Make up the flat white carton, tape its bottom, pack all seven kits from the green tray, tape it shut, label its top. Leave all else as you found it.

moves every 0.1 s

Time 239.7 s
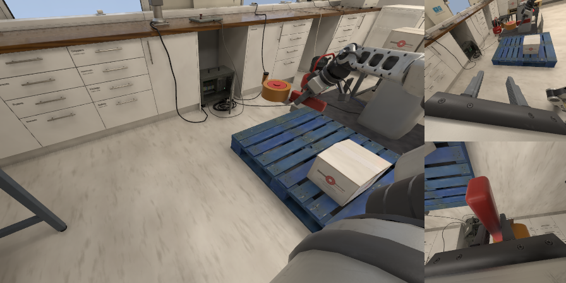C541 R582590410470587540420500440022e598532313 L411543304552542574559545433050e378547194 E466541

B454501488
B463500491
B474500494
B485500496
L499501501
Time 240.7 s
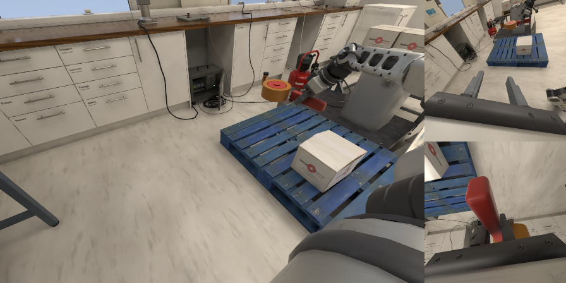C541 R582590410470587540420500440022e596532316 L411543304552542574559545433050e377547196 E466541

hold
B500500502
B501500508
B502500514
B503500521
R499498500 B503500527
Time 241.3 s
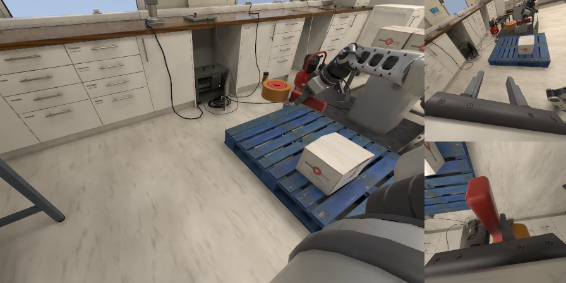C541 R582590410470587540420500440022e596532316 L411543304552542574559545433050e377547196 E466541

L499500499 B504500533
R499498500 B505500539
B506500545
B506501550
R499498500 B507501555
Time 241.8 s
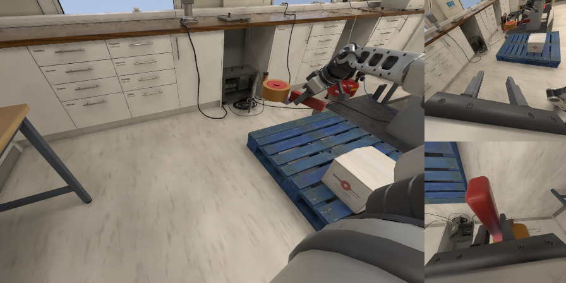C541 R582590410470587540420500440022e596532316 L411543304552542574559545433050e377547196 E466541

B507500560
B508500565
L500500499 B508501569
R499498500 B509501572
B509500575
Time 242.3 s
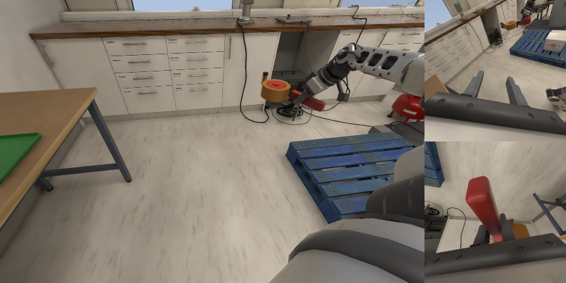C541 R582590410470587540420500440022e596532317 L411543303552542574559545433050e377547196 E466541

B509500578
B510501580
R499497499 L499500499 B510501582
B510501584
B510501585
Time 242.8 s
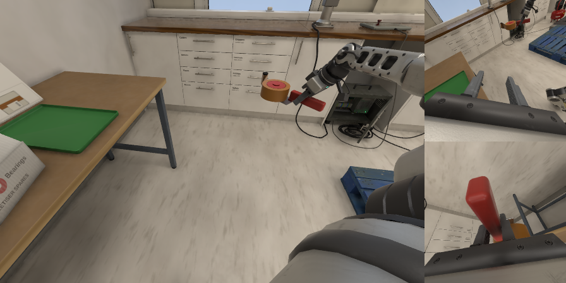C541 R582590410471587540420500440022e596532316 L411543303552542574559545433050e377547195 E466541

B510501585
R499498500 B510501584
R500498500502499500500 B510501584
B510500583
R499498500501500501500 B510500581
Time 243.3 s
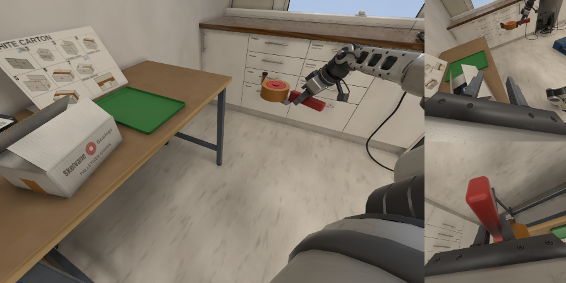C541 R582590410471587540421501439022e592532320 L411543303552542574559545433050e378547192 E466541

R500498500 B510501578
B510501576
B509501573
B508500570
B508500566
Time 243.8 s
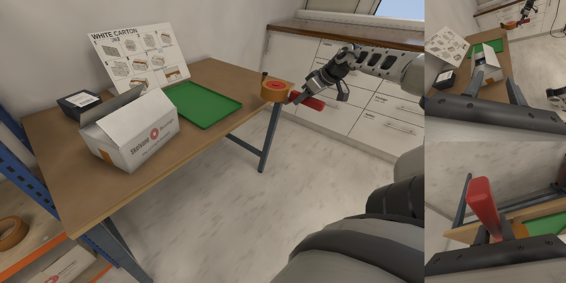C541 R582590410471587540420501439022e593532319 L411543303552542574559545433050e378547192 E466541

R500498499 B507500561
B507501556
R501497499 B506501552
L500500500 B506500547
B505500541
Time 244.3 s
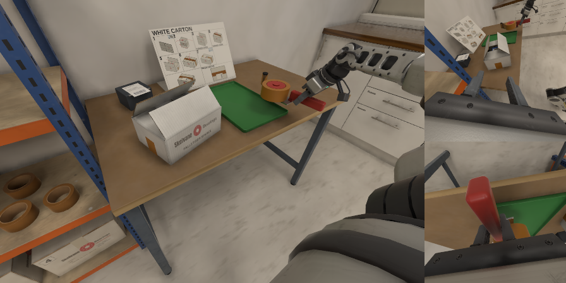C541 R582590410471587540420501439022e596532316 L411543303552542574559545433050e377547196 E466541

R501499500 B504500535
L501500500 B503500529
B503500522
R501498499 B502500516
R501498499 L500500501 B501500510
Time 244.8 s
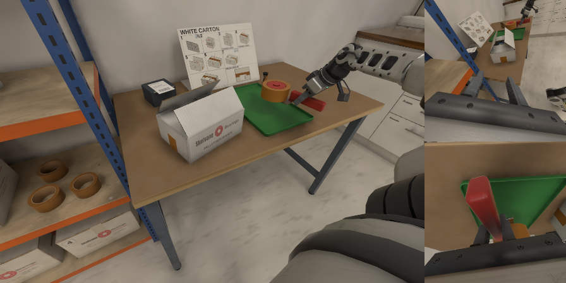C541 R582590410471587540420501439022e596532316 L411543304552542574559545433050e377547196 E466541

R501498499501501502500 L500499500
hold
hold
hold
R500496500502499501500 L501500501
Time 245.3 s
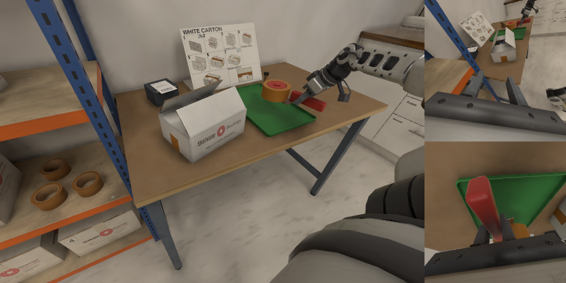C541 R582590409471587540420501440022e596533316 L411543304552542574559545433050e377547196 E466541

R499485502506494500500 L506501506500500499500
R498472504511489498500 L512503511499499497500
R498467507514488497500 L514504514499499497500
R496466509514487497500 L514503514500499497503
R495467511514487496500 L514503515500499497500
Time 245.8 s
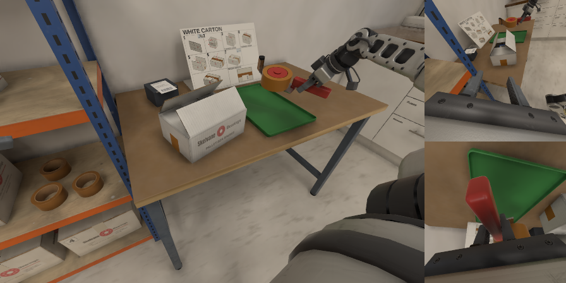C541 R581576413466580550435519426022e599532313 L418545310553540575562541433053e377549202 E466541

R494467513514488495500 L514503515499499497500
R493468515514489495500 L514503514499499497500
R492469515514488495500 L514504514499498497504
R492470515513488494500 L514504514500498497500
R491472515513489493500 L514503514500499497500
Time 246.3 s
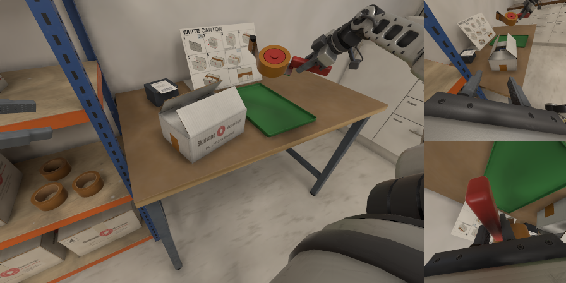C541 R578561420463572559455542421022e596530316 L425547318554538575566537434057e378550211 E466541

R491474515513489493500 L513503514499499497500
R491475514513489493500 L514503515499499497505
R490477513512489492500 L514504515500499497500
R489478513512489492500 L514504514500499497500
R489479512512489492500 L514504514499499497500
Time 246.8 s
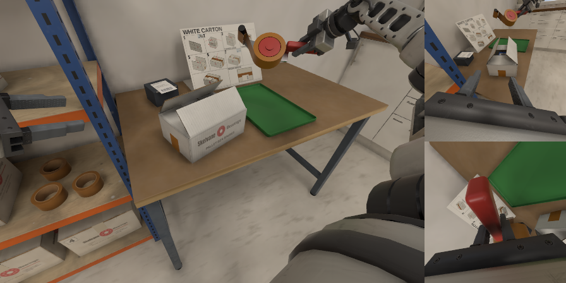C541 R572548429461563567484567427022e591526320 L433549327555536576569532435062e380552220 E466541

R489481511511489491500 L514503514499499497505
R489483510511489491500 L514503514499499497500e504499515
R488484509511489491500 L514503514499499497500
R489486508511489491500e490492507 L514503514500499497500
R489487507510489491500e490492507 L514503514500499497505
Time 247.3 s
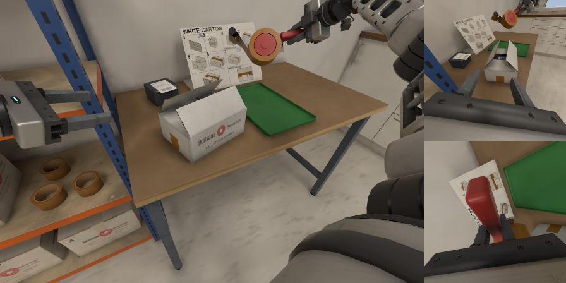C541 R566539434458558570513580442022e585522324 L441550335555534576572527436072e383552229 E466541

R489487505510489490500 L513503514499499497500
R488489504510489490500 L514503514499499497500
R489491504510489491500 L514504515499499497500
R488491504509488491500 L514503514499499497505
R487492502509488490500 L514503514500499497500
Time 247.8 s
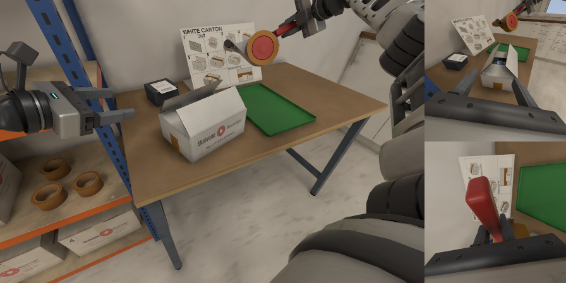C541 R560535437454554571542583463022e580521327 L449552343556532576574522436077e387554237 E466541

R488493501509489490500 L514504514500499497500
R489494500510489491500 L514504514499499497500
R489495500509488491500 L514503514499499497504
R488495499509488490500 L514503514499499497500
R487495498509488490500 L514504514499499497500e511499515
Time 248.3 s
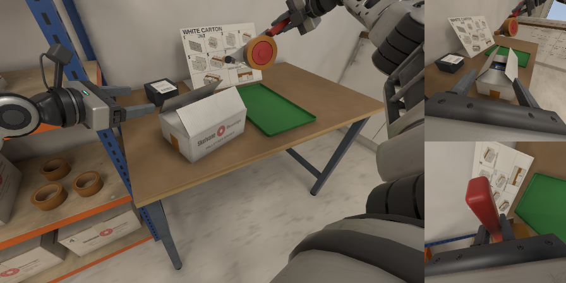C541 R553533437450552569564576490022e578521329 L457555351557530577576516437081e393556245 E466541

R488496498510488490500 L514503514500499497500
R489497497509488490500 L514503514500499497500
R489498496509488490500 L514504515499499497500
R488498496510488490500 L514503515499499497500
R489499495510488491500 L514503514499499497500
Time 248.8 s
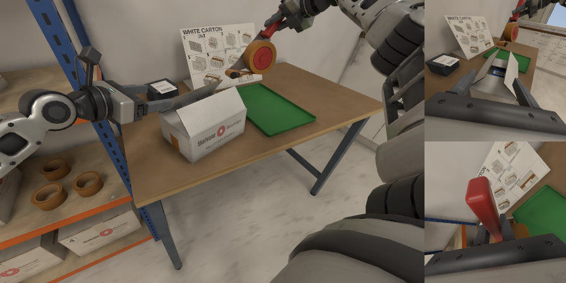C541 R548532436445550567577562516022e577521329 L464556358557528577578511438081e400557253 E466541

R489499494509488491500 L514503514499500497500
R489499494509488490500 L514503514499500497500
R489499494510488490500 L514503514500499497500
R489499494510488490500 L514503514500499497500
R489500493510488490500 L514503514499499497500e515498512
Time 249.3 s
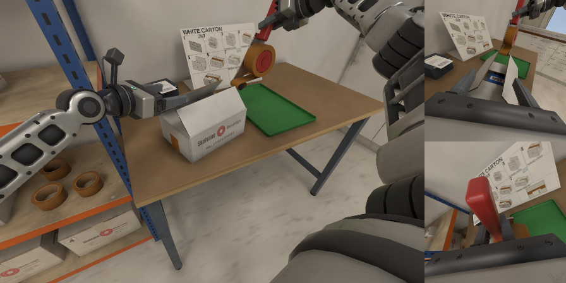C541 R541532433440550563580538546022e579523328 L472559367558526577579505439081e409558260 E466541

R489500492510488490500 L513503514499499497500e515497512
R489500492510488491500 L513503514499499497500
R484500488508490493500 L513503514499499497500
R480501485506493495500 L512503513
R486500488503496497500 L508502508500500499500
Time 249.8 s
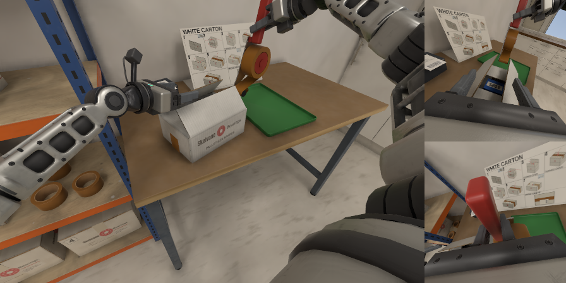C541 R533533427436549560574519564022e582524326 L479560374558525577580501440081e418557266 E466541

R493499494 L503500503500500499500
R498499498
R500499499501500500500 L500500500
hold
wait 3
L500499499
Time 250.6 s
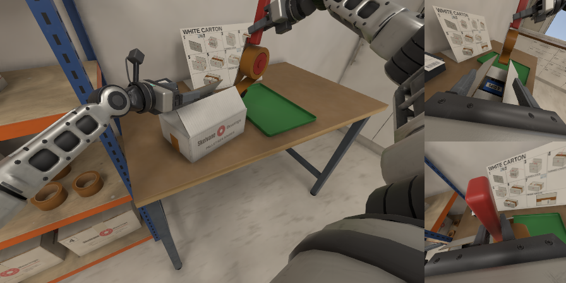C541 R532533426436549559574518565022e583525326 L480560375559524577580500440081e420558266 E466541

R500498499
L500499499
hold
hold
L500500500
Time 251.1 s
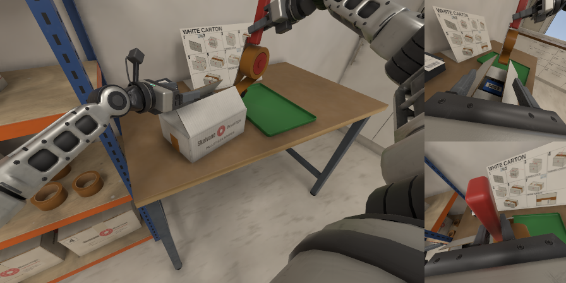C541 R532533426436549559574518565022e583525326 L480560374559524577580500440081e420557266 E466541

R502506500499500501500 L500509500
R503519501498501503500 L500524500
R504527502497501504500 L500533501
R502527501496500503500 L500533501
R501521500497500502500 L500532500500500500493
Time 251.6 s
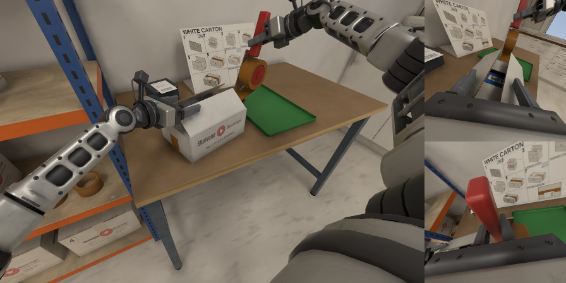C541 R533544427434549557573525563022e584528326 L480572375559523578580500440080e423564265 E466541

R499518499498500502500 L500532499499500500494
R498513498 L500528499499500501496
R497508497499500501500 L499524500
R494504495 L500518500
R491501493
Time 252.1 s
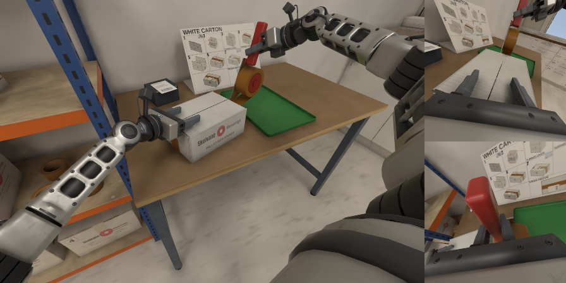C541 R531550425433548557573527563022e586531325 L480580375559521578580501440070e427571263 E466541

R490499491e506495495
R489499491e506495495
R491499492e504499498
R493499495
R495499497
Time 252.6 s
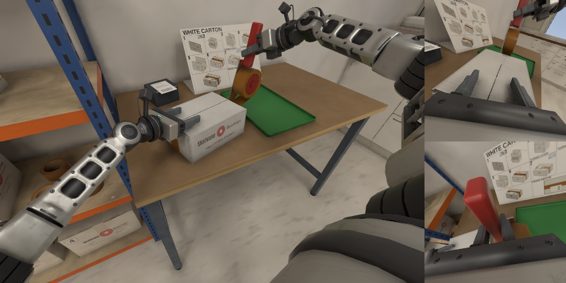C541 R527550422435548558574524563022e588530323 L480581375559521578580500440070e427571263 E466541

R496499498
hold
hold
R496495497
R495491496 L498511499
R494488496
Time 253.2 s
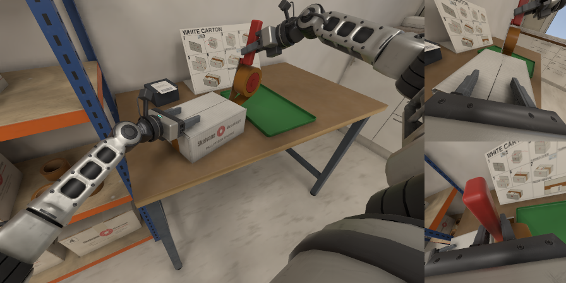C541 R527548422435548558574524563023e589529323 L480581375559521578580500440070e427571263 E466541

R493487496498500502500
R492487495499500501500
R492486494499499500500
R492485494500499500500
R490484493502499498500
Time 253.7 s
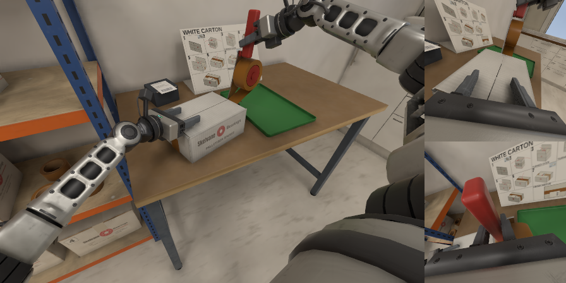C541 R524541419437549560575519564023e589528322 L480581375559521578580500440070e427571263 E466541

R485485488505500494500
R480485484509500490500
R478486483511499489500
R479487483511499488500
R478490481511500487500
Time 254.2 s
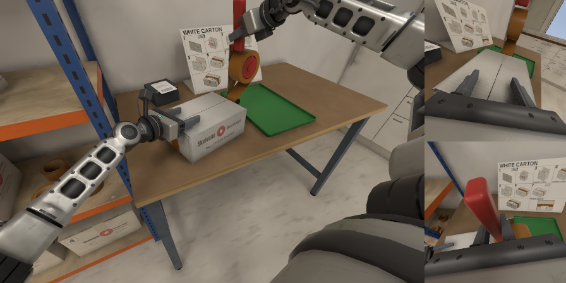C541 R514534411448550570576489565022e590525321 L480581375559521578580500440070e427571263 E466541

R475493480511500487500
R473496479511499487500
R473500478511499487500
R473504477512500486500e490492506
R472508477512500486500e486490508
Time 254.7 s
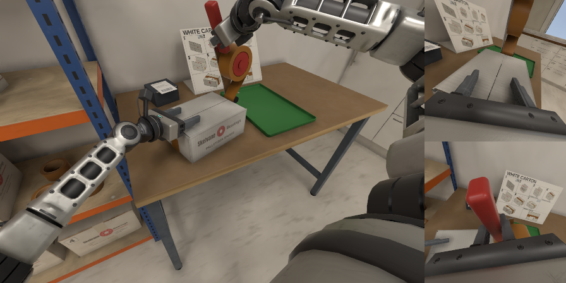C541 R500533399461545580568455558022e586523324 L480581375559521578580500440070e427571263 E466541

R472509477510500488500
R474510479508500491500
R476510481505499494500
R478510482502499496500
R477509481501500497500
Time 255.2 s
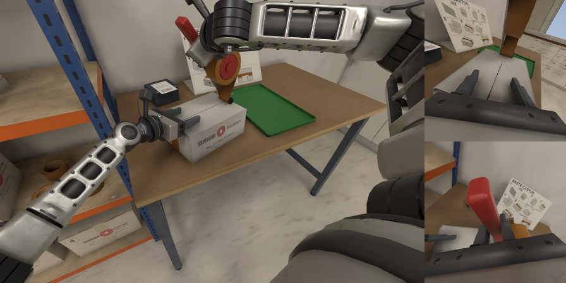C541 R487537387467538586559437550022e577519329 L480581375559521578580500440070e427571263 E466541

R473507479e476490509 L499510500497500502491
R474506479499500500500e475491508 L499505499
R478506482e479493506 L499498498498500503489e490492501
R484506487498499500500 L501494496502501506500e487490500
R488505491 L503491494506502509491
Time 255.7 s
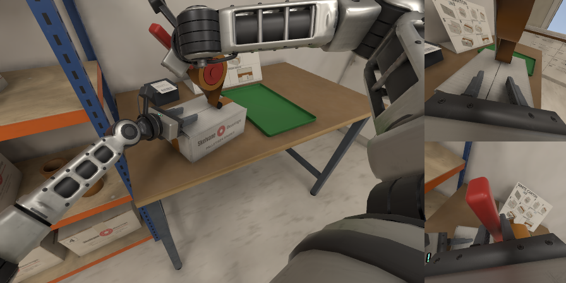C541 R475538377468537587557433549022e565514332 L481579373558524578579506439040e424568263 E466541

R491504493498500501500 L503493493508502513500
R493504494 L503495493510502515490
R494504495 L503496492511503515500
R494504495 L503497492511503515490
R493504495 L503497492510503516500
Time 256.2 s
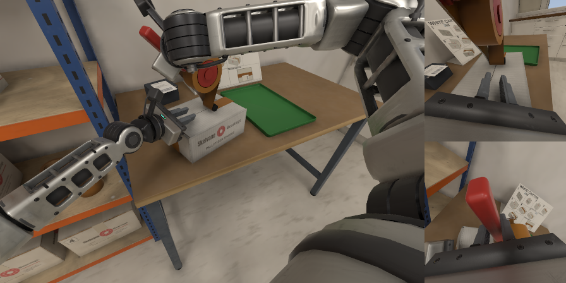C541 R471538374469536588556433548022e561513334 L482577369555524580570539440020e418566262 E466541

R493505495498500501500 L503497492510502515493
R494505495 L503498493511502515500
R493505495 L503500493511502515497
R493504495498500501500 L503501494512502515500
R493505494 L503503495512502514500
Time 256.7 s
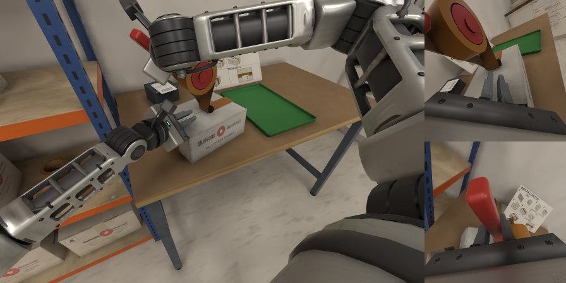C541 R468539371469536588556432547022e556512334 L483576365551522583555566448010e417570259 E466541

R493505494 L502504495512502514500
R493505495498500501500 L502504495512501514496
R493505495 L502504495513501513500e501511493
R493504495497501501500 L503504495513501513495
R493504494497501501500 L503504494512501514500
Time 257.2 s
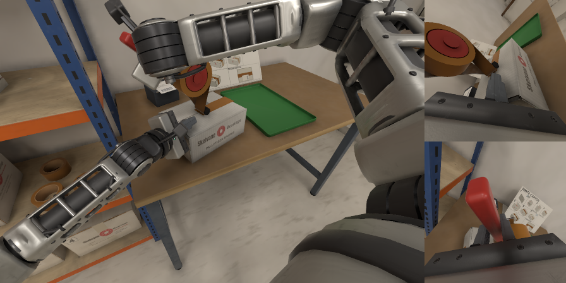C541 R464539367470535589555430546022e551512335 L485578362548514586531589468000e418575256 E466541

R492505493498500501500 L503505495511502513500
R486506488499500500500e481496500 L501510498507501508500
R478508483500500498500e469495499 L500514499
R472511478502500496500e460497498 L500511500
R471515476504500494500e455499495
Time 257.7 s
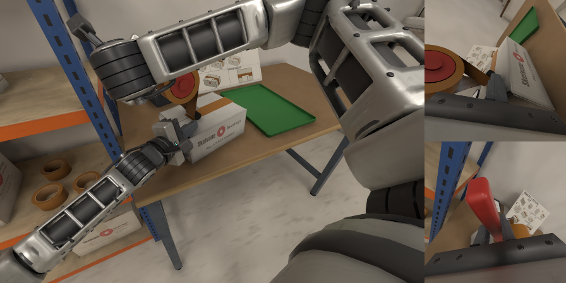C541 R453542358472532591550424542022e537510335 L486581361548510587521595477000e420579254 E466541

R470516476504500494500e453501492 L500510500
R470516475504500494500e453497487
R470516475504500494500e453490480
R470515476503500494500e453489474
R473513478503500495500e461496477
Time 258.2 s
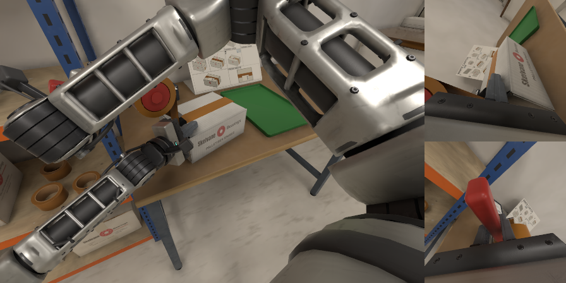C541 R437549345477525594538413532022e510506325 L486580361548510587521595477000e420580254 E466541

R477511481503499496500e468503481
R480510484502499497500e474502482
R484509487501500498500e477499481
R493507495e486499488
R502507502
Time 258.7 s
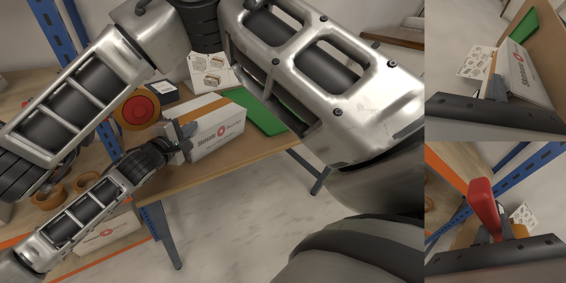C541 R429554338478523595534411529022e497506316 L486580361548510587521595477000e420580253 E466541

R509508508
R511509510502500498500
R508512508
R506517507
R505519505
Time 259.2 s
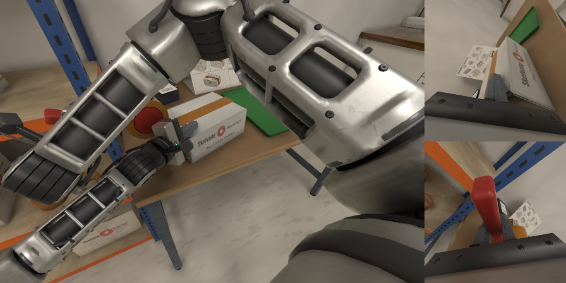C541 R433562341477523594535411530023e498509319 L486580361548510587521595477000e420580253 E466541

R506517505502500498500
R510503509498501502500
R515488514494501507500
R517480516492501509500
R517479516491501510500
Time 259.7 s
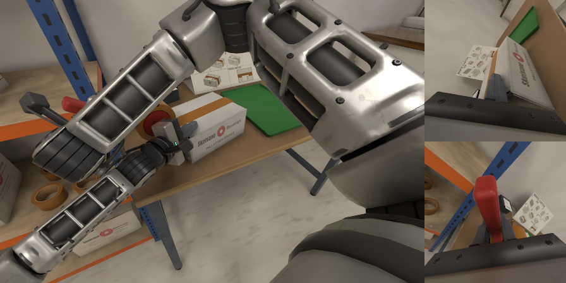C541 R439560346473531591547421541024e507508325 L486580361548510587521595477000e420580253 E466541

R517479515491500510500
R516478515491500511500
R516479514491501511500
R513481512492501510500e532493506
R500488500e508494499
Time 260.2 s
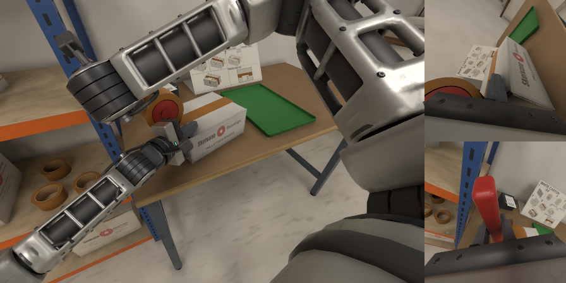C541 R446550352466541585562442553023e527504331 L485580361548510587521595477000e419579253 E466541

R484493487501500498500e481494492 L500507499
R473488478505500494500e465491485 L500496495
R472476476506500494500e466486481 L501483489
R484462485e487482485 L508472482
R498453497501499500500e509480492 L515468479
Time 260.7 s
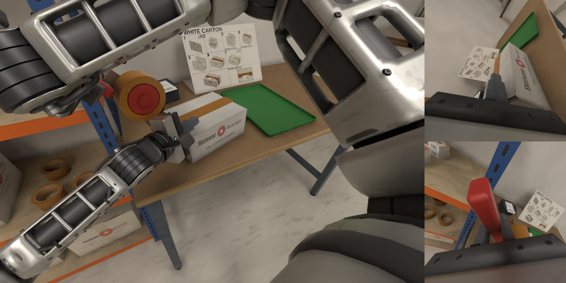C541 R436540343469538587558435549022e516499324 L487574357548512587521595475000e418579252 E466541

R508449506498499503500e523481497 L520470477
R510451508497500503500e524484498 L520472477
R507469505499500502500e515490498 L513483485
R502489502
hold
